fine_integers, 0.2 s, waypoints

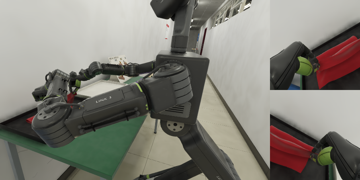R 612 -130 904, 26 12 -96, 96 -13 25, 0, tips 16 39 123, 16 54 124, 7 45 63, -10 43 56, -22 42 51. L 630 52 903, 21 -18 -96, -96 12 -24, 0, tips 16 -39 123, 17 -54 124, 7 -45 63, -10 -43 56, -22 -42 51. Base. Camera 71 618 1235, 18 -93 -33, -98 -21 6
61226,-12975,90391,22554,20176,4331,0,1594,3918,12334,1644,5420,12411,673,4537,6273,-1025,4307,5589,-2201,4199,5112,63036,5231,90306,-20046,23238,-4339,0,1587,-3928,12296,1661,-5368,12378,658,-4498,6289,-974,-4277,5617,-2215,-4191,5103,0,0,0

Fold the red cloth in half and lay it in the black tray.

63123,-13118,92075,22574,20185,4329,0,1596,4735,12037,1743,4635,12116,670,4539,6264,-972,4283,5691,-2131,4115,5269,64851,5106,92111,-20047,23240,-4339,0,1608,-4517,12059,1764,-4842,12156,651,-4476,6309,-980,-4286,5598,-2182,-4101,5199,40,31,-10
